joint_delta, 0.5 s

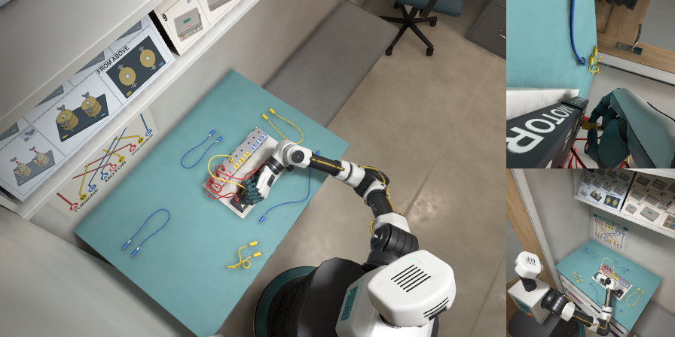R joints 15 51 110 111 -67 -128, 502 -233 56, 78 46 -43, -50 87 3, 0, tips 13 36 105, 18 57 110, 7 45 63, -10 43 56, -22 41 51. Torso joints 278. Base. Camera 344 181 1272, 12 -39 -91, -92 -40 5

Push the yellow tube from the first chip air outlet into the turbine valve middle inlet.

R502487490486490497500t507522484i507472477m500499501r500500500l500500500 B500500500
